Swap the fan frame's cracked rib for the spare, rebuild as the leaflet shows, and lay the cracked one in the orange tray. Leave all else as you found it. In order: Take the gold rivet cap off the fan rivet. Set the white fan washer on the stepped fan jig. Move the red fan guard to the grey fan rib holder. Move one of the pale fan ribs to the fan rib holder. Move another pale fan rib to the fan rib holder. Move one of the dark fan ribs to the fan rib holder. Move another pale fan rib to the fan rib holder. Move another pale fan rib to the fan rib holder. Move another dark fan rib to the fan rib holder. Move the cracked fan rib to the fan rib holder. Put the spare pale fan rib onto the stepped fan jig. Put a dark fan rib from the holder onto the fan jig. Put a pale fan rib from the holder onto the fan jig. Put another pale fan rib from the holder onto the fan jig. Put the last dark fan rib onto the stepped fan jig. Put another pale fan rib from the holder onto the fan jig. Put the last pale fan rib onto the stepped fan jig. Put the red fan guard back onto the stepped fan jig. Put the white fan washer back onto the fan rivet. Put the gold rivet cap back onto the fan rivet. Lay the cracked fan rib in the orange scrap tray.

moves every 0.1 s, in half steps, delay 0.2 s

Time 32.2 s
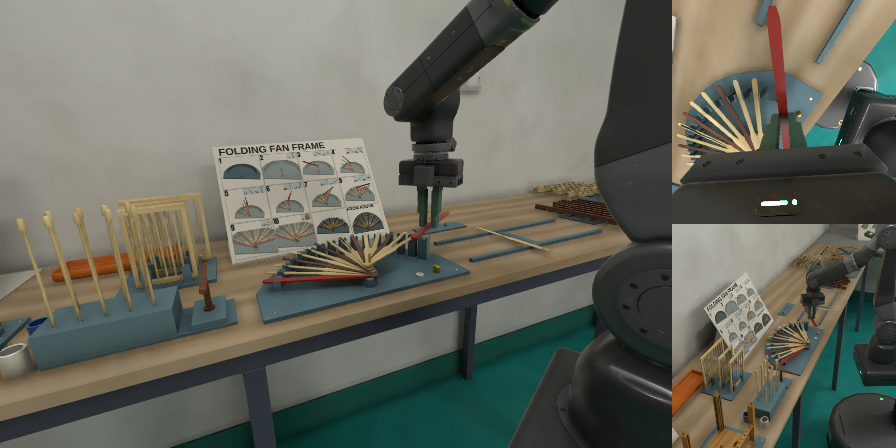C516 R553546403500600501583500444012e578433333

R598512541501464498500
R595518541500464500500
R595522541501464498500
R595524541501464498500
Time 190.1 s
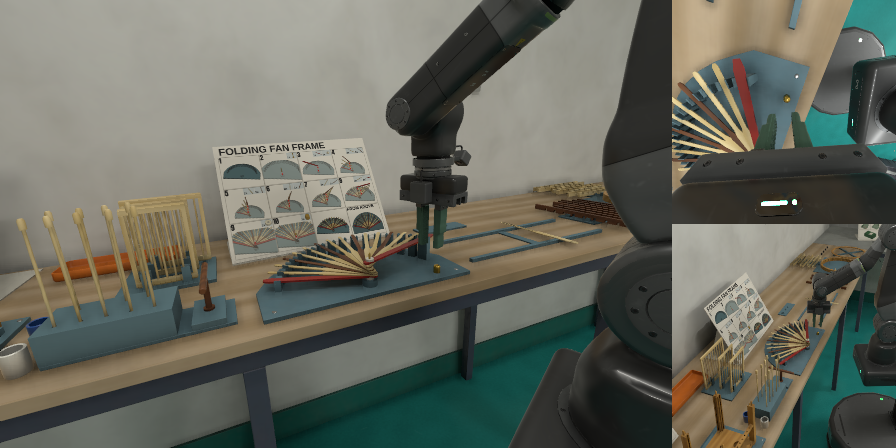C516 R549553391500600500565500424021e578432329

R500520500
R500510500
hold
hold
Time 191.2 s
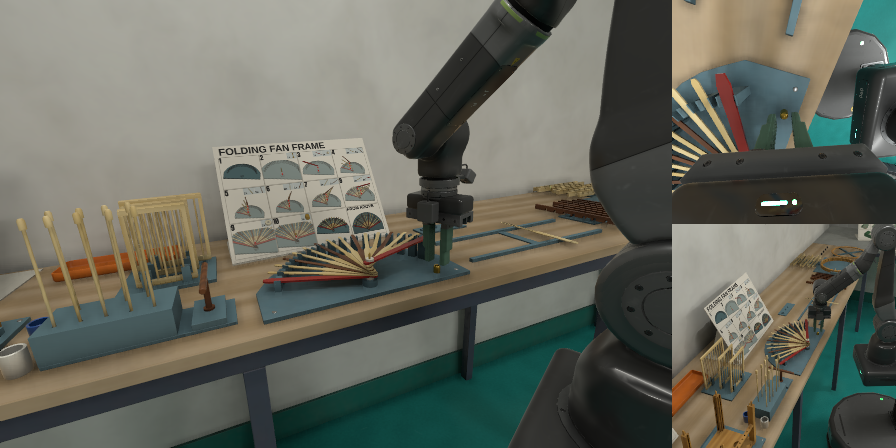C516 R551561392500600500565500424021e575433335

R498518499
R500510500
hold
hold
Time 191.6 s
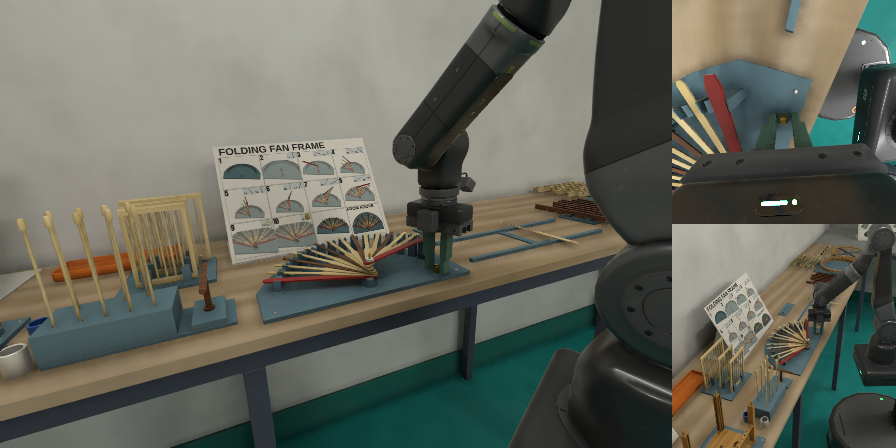C516 R551565391501600500565500424021e572434338

R500498500500500500485
hold
hold
hold
hold
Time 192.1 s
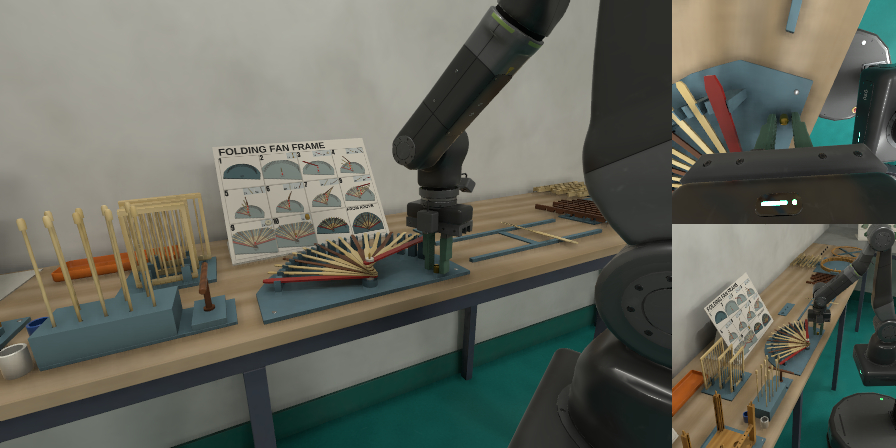C516 R551565392501600500565500424018e572434338

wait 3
R501490498
R500476497
R494452498
R486434495
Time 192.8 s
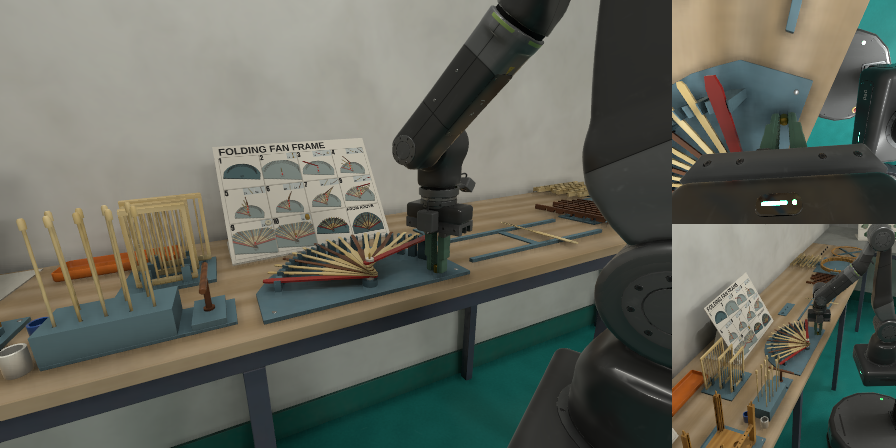C516 R551564392501600500565500424012e572434337

R467428489
R442432484
R422452479
R411474477
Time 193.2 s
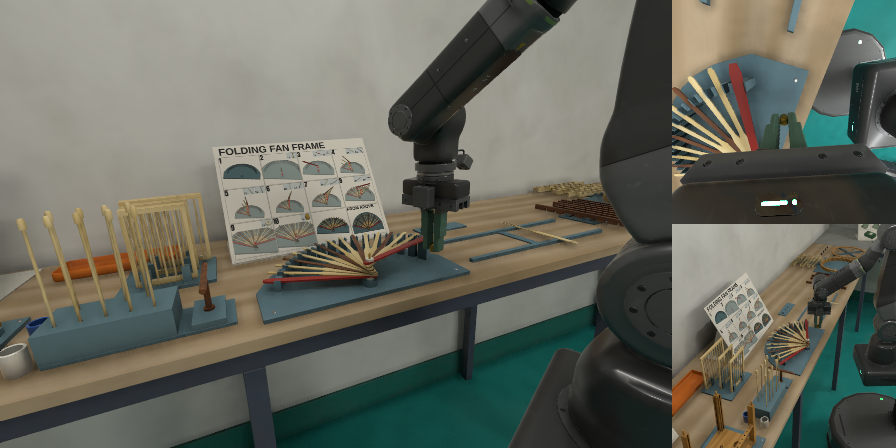C516 R548552391500600500565500424012e578432328

R411490477
R419496477
R434498482
R448498486
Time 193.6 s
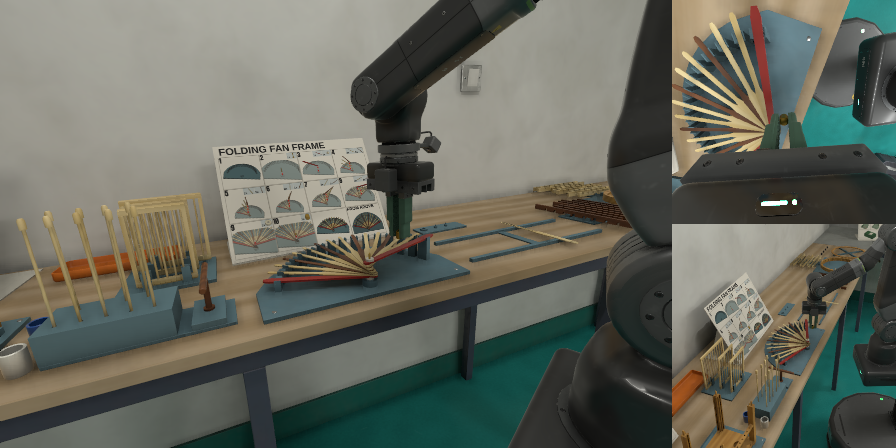C516 R530545386501600500565499424012e576432327

R468504491
R486506495
R496504499
hold
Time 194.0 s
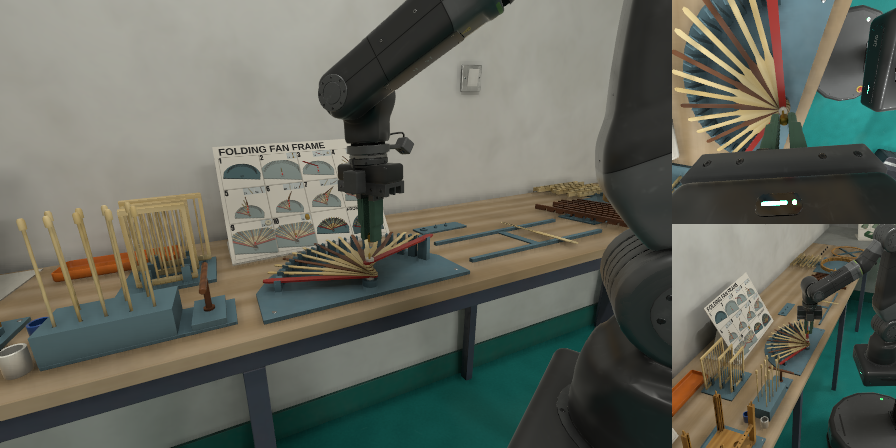C516 R518545383501600500565499424012e571433329

hold
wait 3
R503508500
R503516500
R503520500
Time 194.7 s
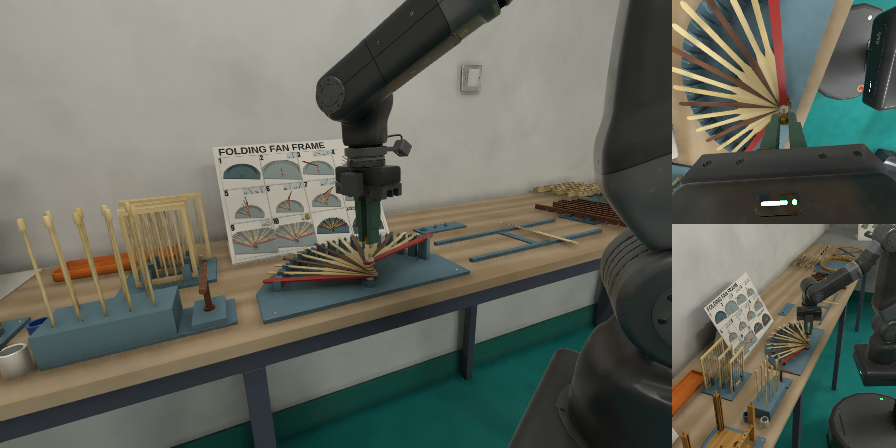C516 R518545383501600500565500424012e571433329

R503520500
R501516498
R500512500
R500512500
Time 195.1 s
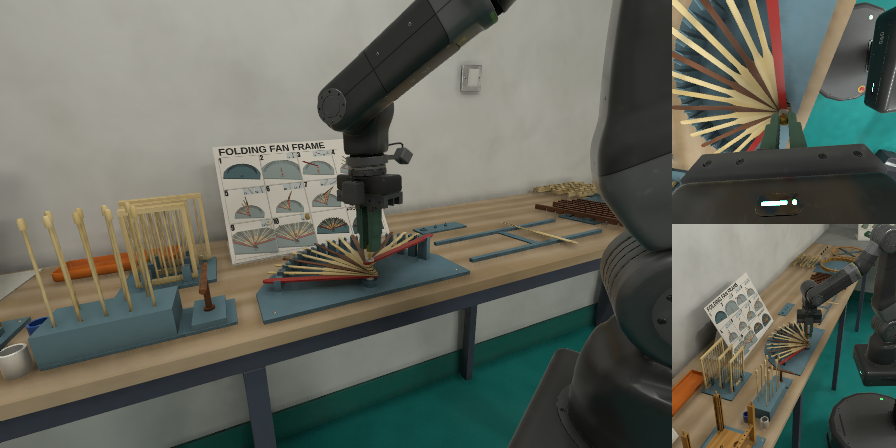C516 R518549383501600500565499424012e569434330

R500510500
R501508498
R501510498
R501512498
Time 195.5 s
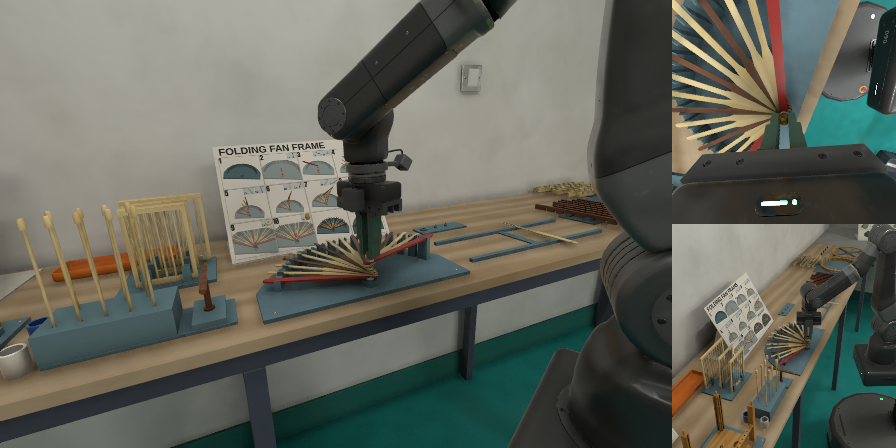C516 R518551383501600500565500424012e567434331

R503512500
hold
hold
R501508498
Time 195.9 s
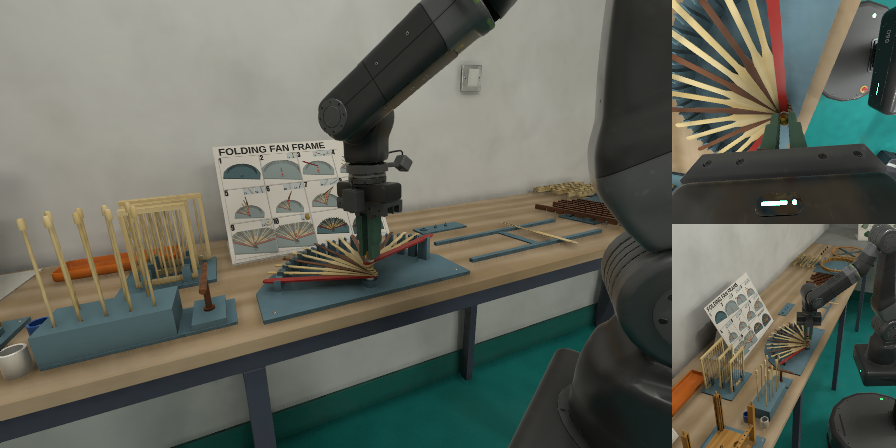C516 R518552383500600500565500424012e567434332

R501502498
R501498498
R501494498
hold
hold
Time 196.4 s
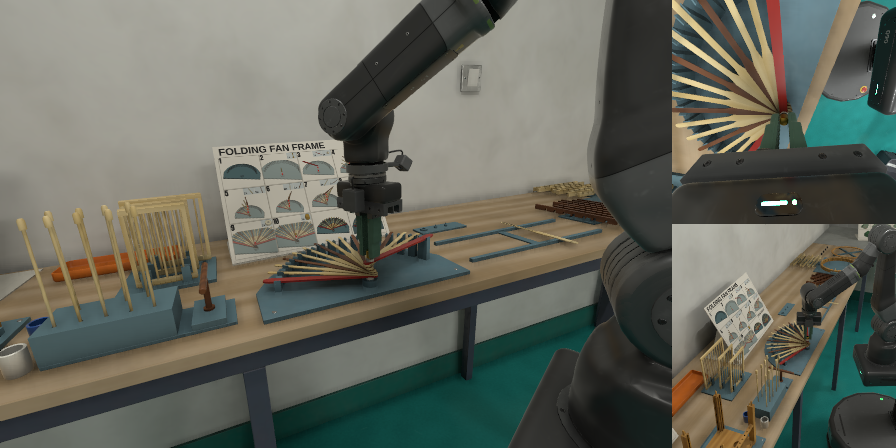C516 R518552383500600500565500424012e567434331

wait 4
R501500498
R501504498
R501506498
R503506500500500500513
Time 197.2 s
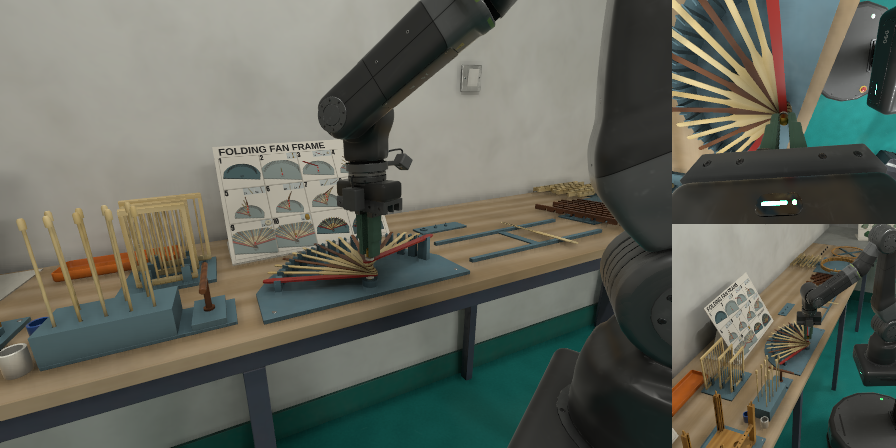C516 R518551383500600500565500424012e567434331

hold
hold
hold
hold
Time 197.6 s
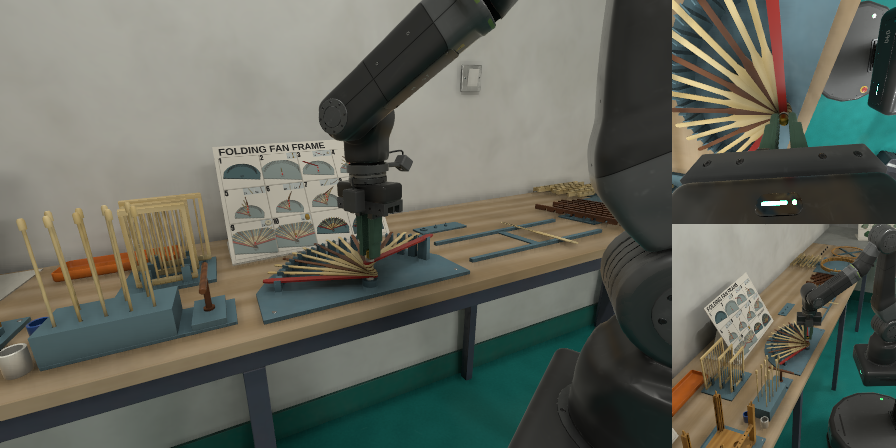C516 R518552383500600500565500424023e567434331

hold
R500486500
R503472500500500500496
R522464509500494500500
R545464521500486500500
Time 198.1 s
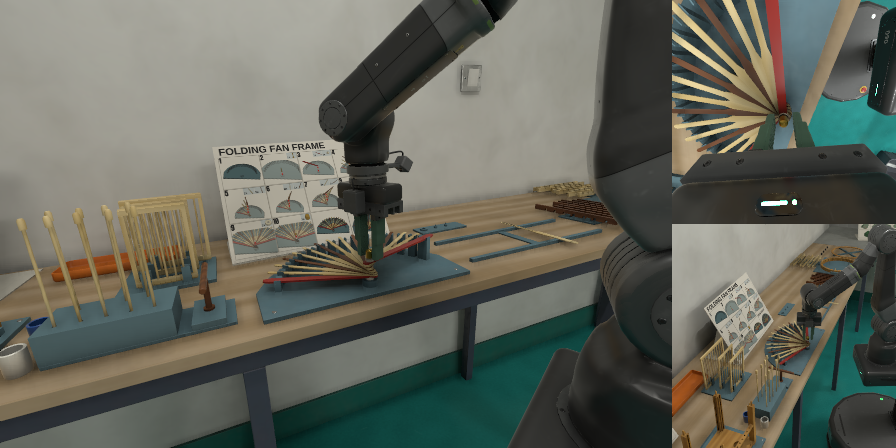C516 R518551383500600500565500424025e567434331

R570476535500478500500
R591492542500474500500
R598502546500470500500
R598504546500470500500
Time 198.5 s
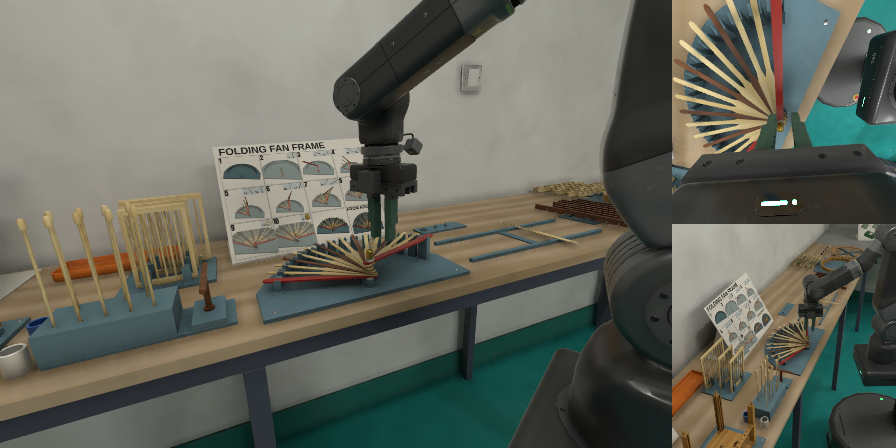C516 R527545387500600500572500430021e574433329

R598504546501470498500
R599504548501468498500
R599504548501468498500
R599506548501470498500
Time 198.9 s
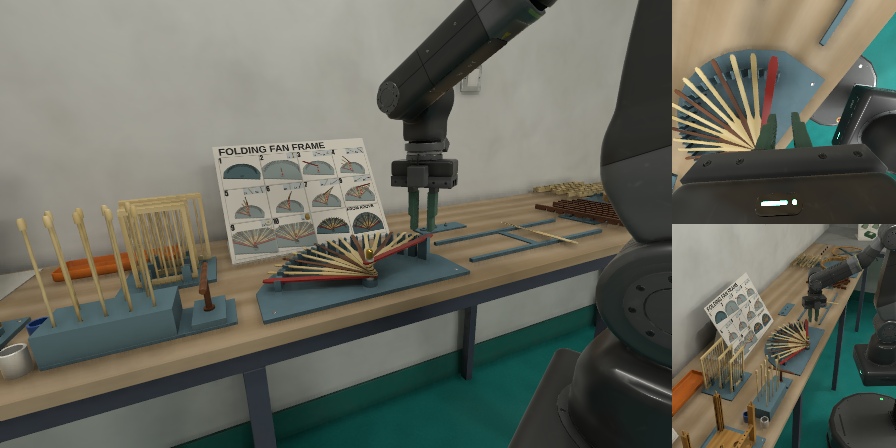C516 R548545397499600500585500448021e579432329

R599510548501470498500
R598512546501470498500
R598516546500470497500
R598518546500470497500
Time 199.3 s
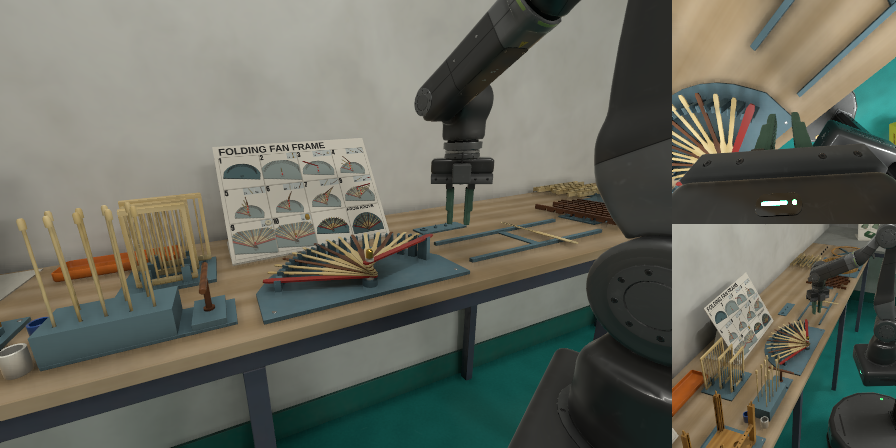C516 R569547408499600500595501468021e581433334

R598520546501470498500
R599520545501472498500
R599520545501472498500
R596520545501470498500
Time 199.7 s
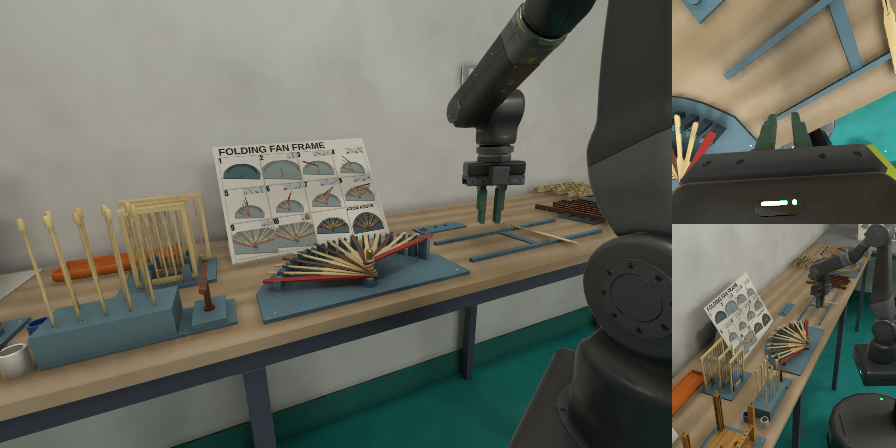C516 R590550418499600500600501490021e584435345

R596520545501470498500
R596520545501470498500
R593520542501472498500
R586518538500474497500
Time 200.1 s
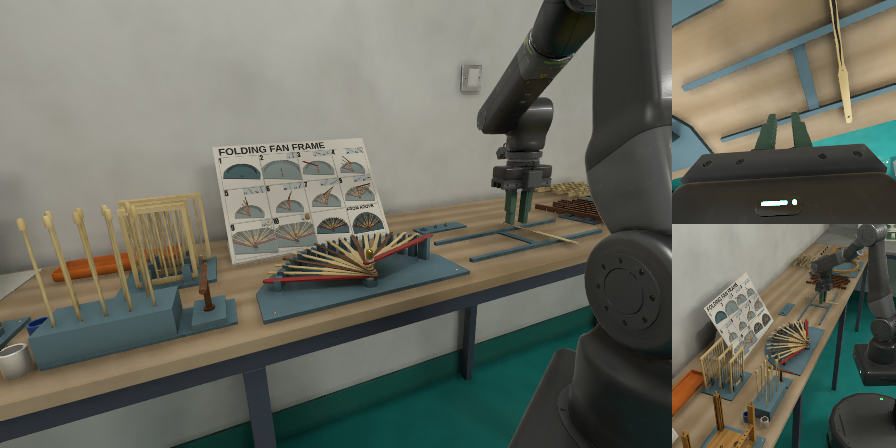C516 R611554427499600500599501512021e590439358

R569518531500480497500
R550518522501486498500
R526518513501492498500
R510516504501496498500
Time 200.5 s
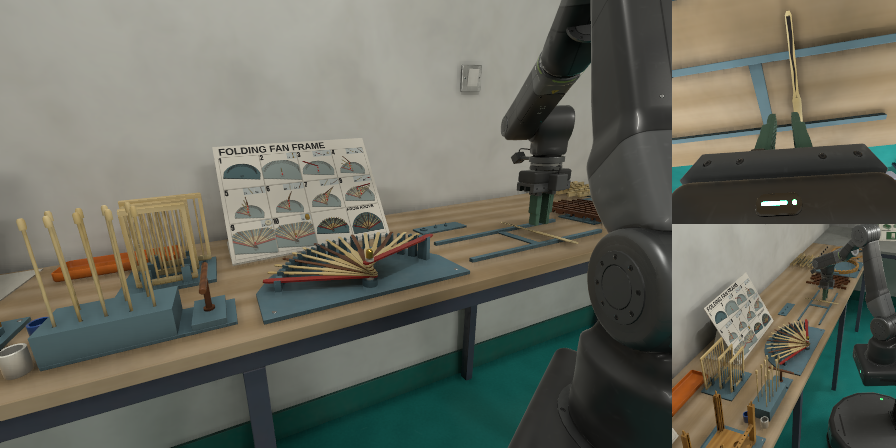C516 R629559436499600499595501530021e598444369

hold
R498502499
hold
hold
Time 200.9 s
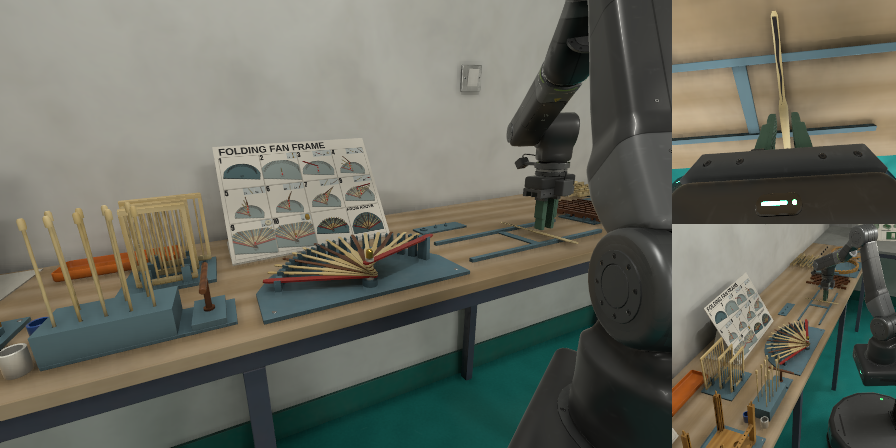C516 R633562438500600500594500534021e600446372

hold
hold
hold
R497498497
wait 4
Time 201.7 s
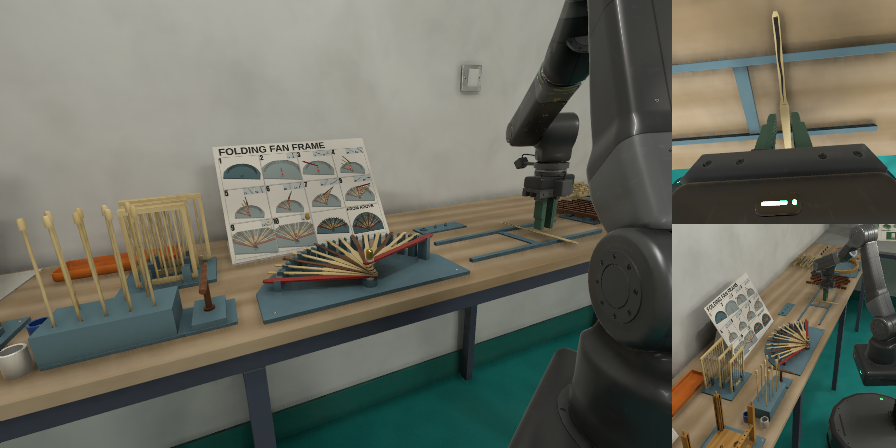C516 R632562438500600500594500534021e600446372

hold
hold
R501508498
R503516500
R503518500
R500514500
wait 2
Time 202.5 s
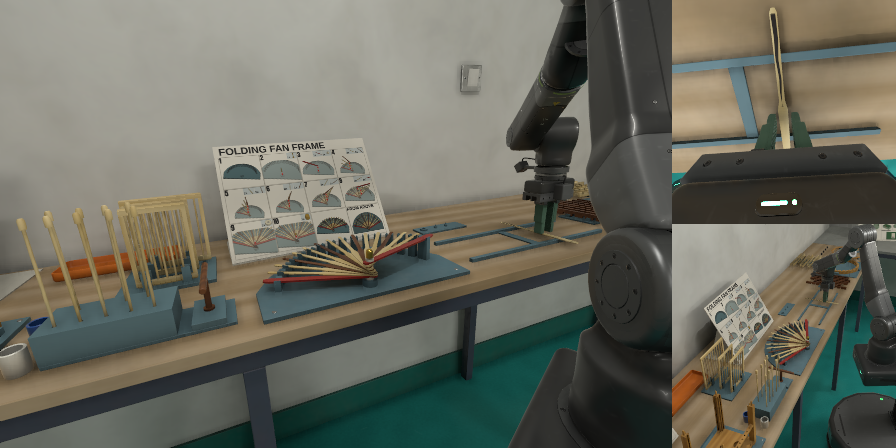C516 R633565438500600500594500534021e600447374

R500498497500500500488
hold
hold
R498500499
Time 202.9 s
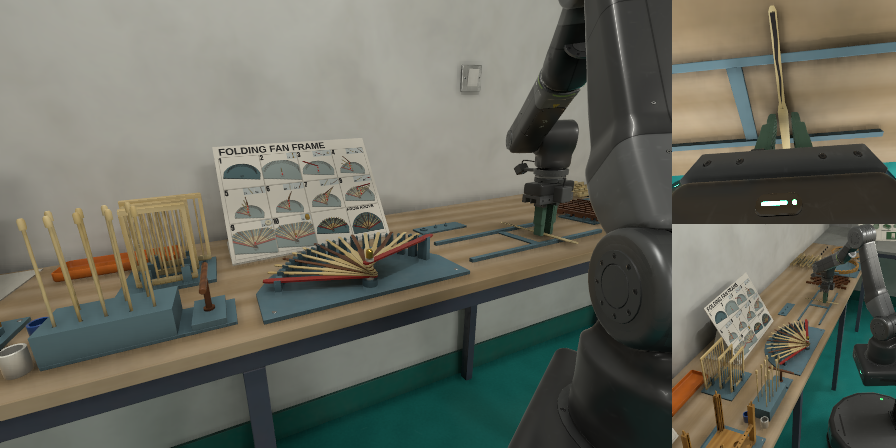C516 R633566438500600500594500534021e601448374

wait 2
R498498499
R498492499
R498482499e500484500
R498470499e500470503
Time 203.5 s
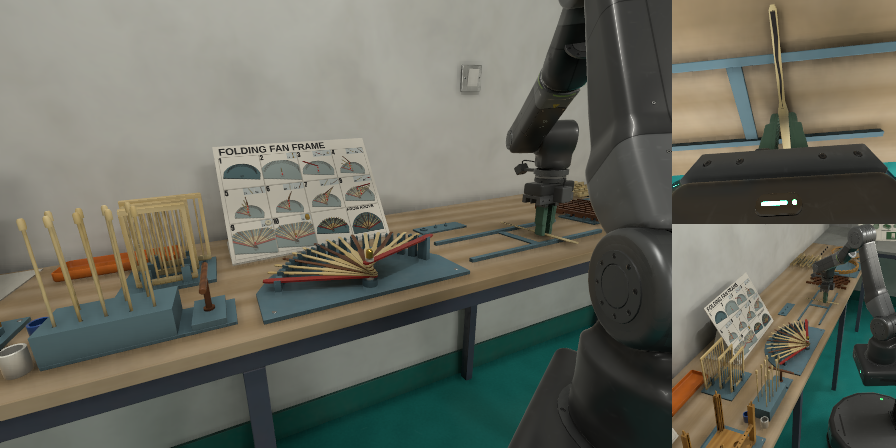C516 R633566438500600500594500534013e601448374

R498462499e500460503
R500454497e501458498
R501446498e500456494
R501450498e500458497
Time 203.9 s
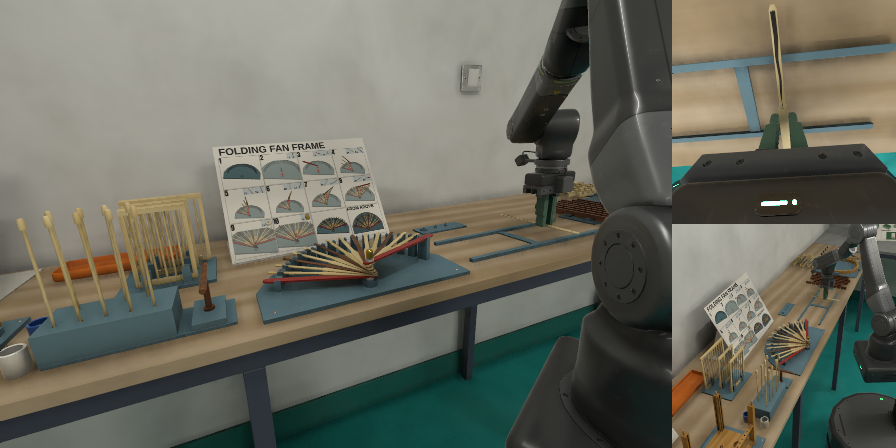C516 R632559438500600500594500534013e600442374

R498456499e500458500
R498458499e502458501
R498458499e500458500
R498460499e502460501
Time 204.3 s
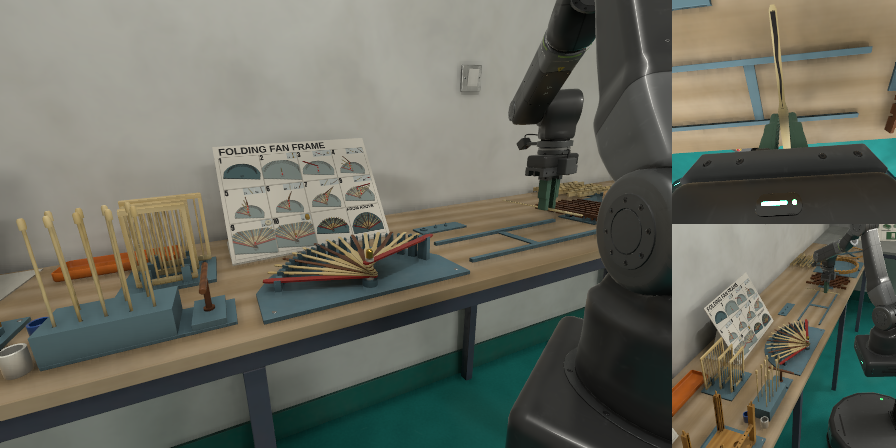C516 R633549438500600500594500534013e600433373

R498458499e500460500
R498460499e502460501
R500458497e502460501
R500458497e502458501
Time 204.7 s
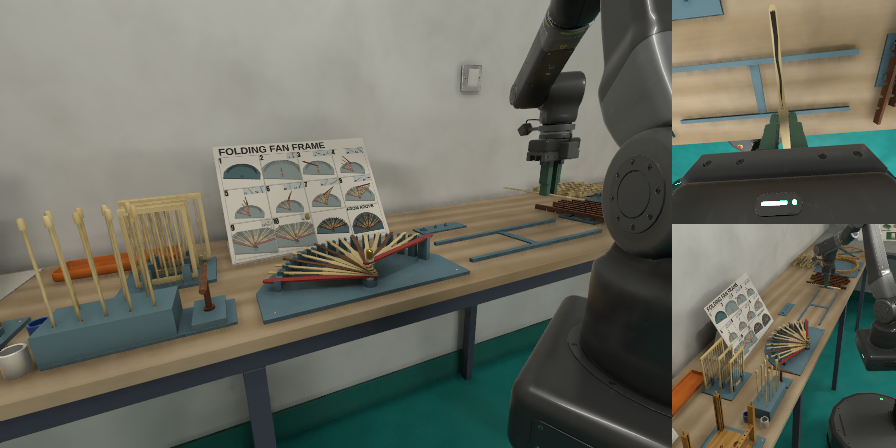C516 R632540438500600500594500534013e600424373

R500454497e500458500
R498458499e502460501
R500458500e502460501
R500458500e502460501
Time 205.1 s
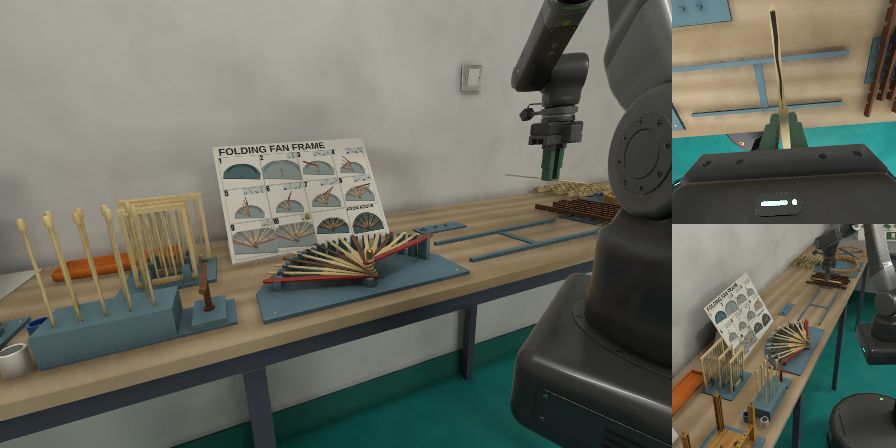C516 R633531438500600500594500534013e600415373

R500458497e500460500
R497460497e502460501
R498468499e502462507
R498480499e503472508
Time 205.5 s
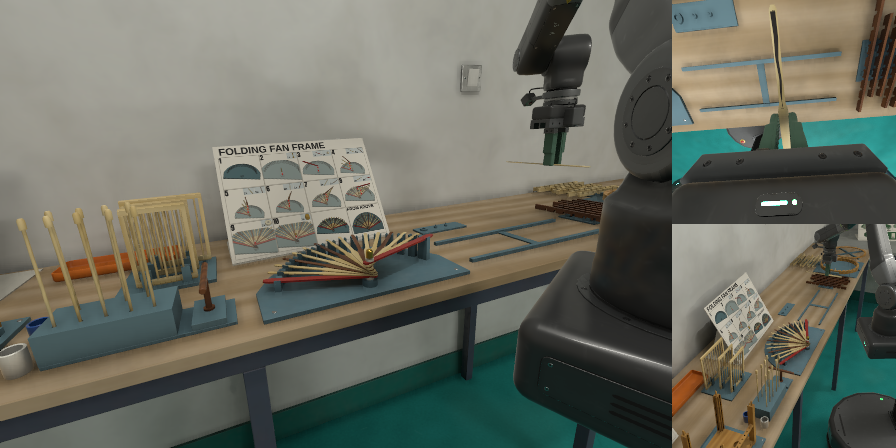C516 R633522438500600500594500534013e600406373

R500492497
hold
hold
hold
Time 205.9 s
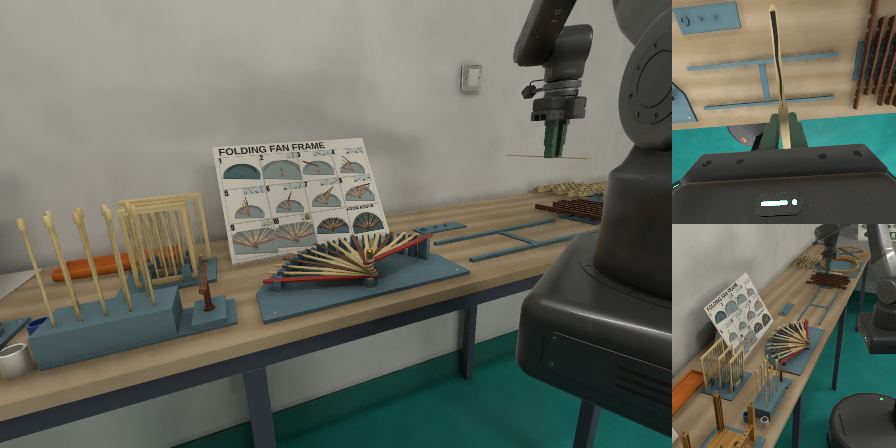C516 R633519438500600500594500534013e601400374

hold
hold
B502503500
B504509499
B507517498
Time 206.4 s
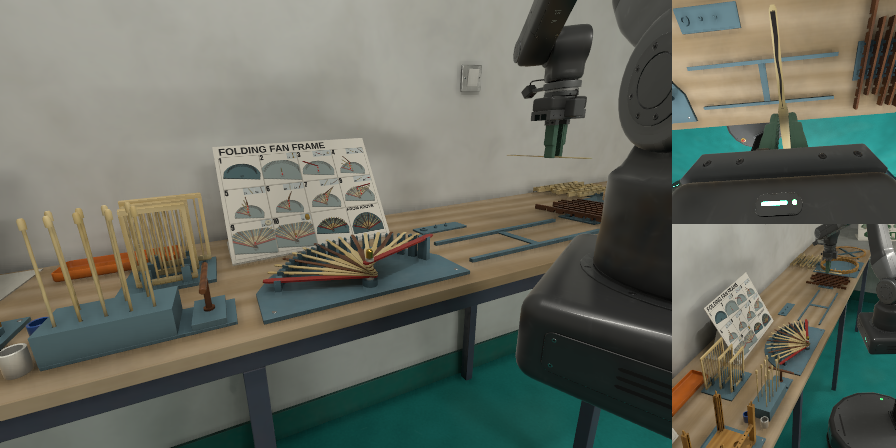C516 R633519438500600500594500534013e601400374

B510524497
B513530497
B516535496
B518541495
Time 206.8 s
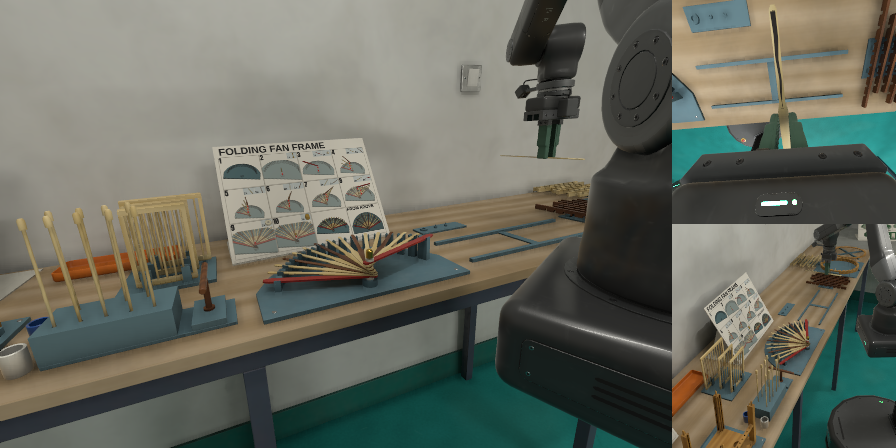C516 R625518434500600500594500533013e594400371

B521546495
B523551495
B525555494
B526559493
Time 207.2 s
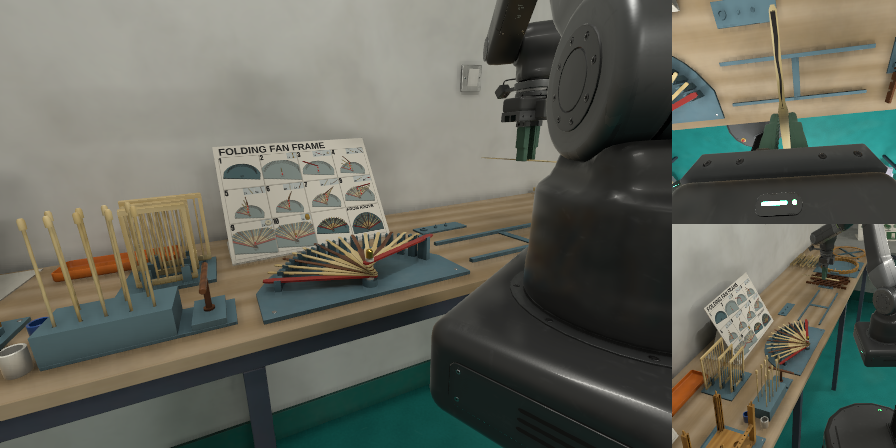C516 R608518427500600500595500532013e577400365

B527562493
R498498499 B528564493
B529566493
B530567493
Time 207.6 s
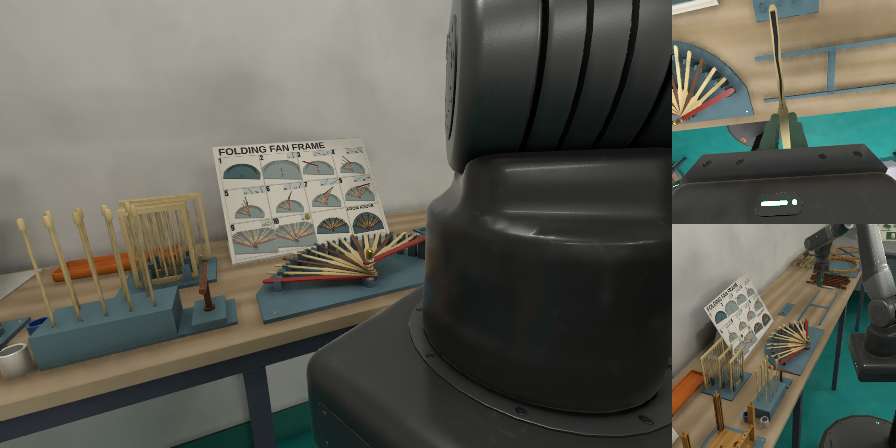C516 R584518417500600500595500530013e553400356

B530567493
B530566493
B529564493
B528562493
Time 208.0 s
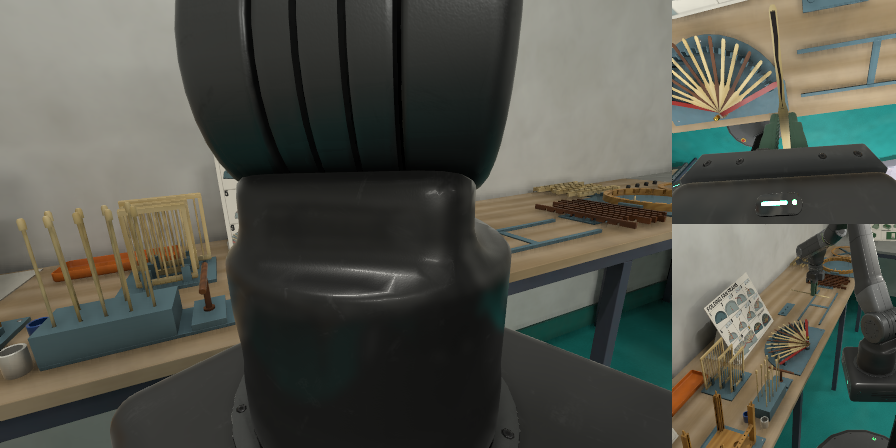C516 R557518407500600500596500528013e524400347

B527560493
B525557494
B523553494
B522549495
